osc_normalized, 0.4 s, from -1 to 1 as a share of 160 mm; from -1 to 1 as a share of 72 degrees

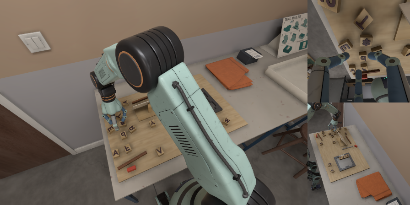R 440 210 89, -27 4 -96, -61 -78 14, 53, tips 0 -35 147, 30 17 147, -30 17 147. Base. Camera 41 180 711, 56 -25 -79, -40 -92 0

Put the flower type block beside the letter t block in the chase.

[0.022, -0.012, -0.047, -0.005, 0.004, -0.006, 0.26, 0.000, 0.000, 0.000, 0.000, 0.000, 0.000, 0.000, 0.000, 0.000, 0.000, 0.000, 0.000]
